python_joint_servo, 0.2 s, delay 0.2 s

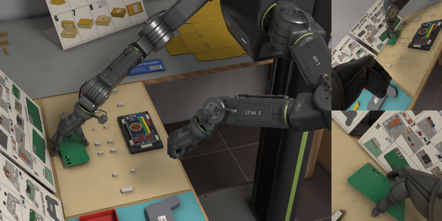R joints 54 -3 -61 42 18 -51 46, 662 17 16, 2 0 -100, 100 8 2, 81, tips 13 -10 103, 20 88 104, 5 88 105, -8 34 55, -18 33 50. L joints 96 86 -123 134 43 -39 45, 396 272 126, 0 0 -100, -92 39 0, 0, tips 18 -37 67, 14 -41 105, 5 -37 63, -9 -33 56, -19 -32 50. Torso joints 817. Base. Camera 749 1248 1084, -24 -75 -61, -95 31 0
right.servo_j([0.949, -0.052, -1.072, 0.729, 0.314, -0.889, 0.801])
right.gripper.move(0.081)
right.move_thumb(0.013, -0.010, 0.103)
right.move_index(0.020, 0.088, 0.104)
right.move_middle(0.005, 0.088, 0.105)
right.move_ring(-0.008, 0.034, 0.055)
right.move_little(-0.018, 0.033, 0.050)
left.servo_j([1.670, 1.495, -2.155, 2.332, 0.755, -0.688, 0.786])
left.gripper.move(0.000)
left.move_thumb(0.018, -0.037, 0.067)
left.move_index(0.014, -0.041, 0.105)
left.move_middle(0.005, -0.037, 0.063)
left.move_ring(-0.009, -0.033, 0.056)
left.move_little(-0.019, -0.032, 0.050)
torso.move(0.817)
base.move(0.000, 0.000, 0.000)

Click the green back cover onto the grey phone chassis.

right.servo_j([0.950, -0.052, -1.074, 0.730, 0.316, -0.889, 0.802])
right.gripper.move(0.072)
right.move_thumb(0.013, -0.004, 0.104)
right.move_index(0.020, 0.080, 0.105)
right.move_middle(0.005, 0.082, 0.105)
right.move_ring(-0.009, 0.033, 0.055)
right.move_little(-0.017, 0.033, 0.050)
left.servo_j([1.671, 1.495, -2.154, 2.333, 0.758, -0.689, 0.784])
left.move_index(0.014, -0.040, 0.105)
left.move_middle(0.005, -0.036, 0.063)
